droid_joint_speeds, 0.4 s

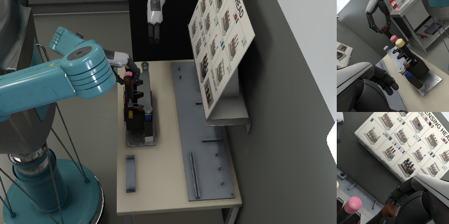R joints 119 11 -109 134 54 -100 129, 410 -36 263, 30 -4 -95, 95 -9 31, 21, tips 15 28 124, 24 64 125, 7 64 125. L joints 105 50 -106 83 131 -64 -69, 508 226 218, 0 0 -100, 0 100 0, 42, tips 15 -18 124, 24 -75 126, 7 -75 125. Torso joints 325. Base. Camera 447 -846 1075, 7 64 -77, 100 -9 2

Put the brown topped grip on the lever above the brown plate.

[-0.01, 0.00, -0.01, 0.00, -0.01, 0.00, 0.01, 0.94, 0.000, 0.000, 0.000, 0.001, 0.003, 0.001, 0.000, 0.000, 0.000, 0.00, 0.00, 0.00, 0.00, 0.00, 0.00, 0.00, 0.56, 0.000, 0.000, 0.000, 0.000, 0.000, 0.000, 0.000, 0.000, 0.000, 0.000, 0.000, 0.000, 0.000]
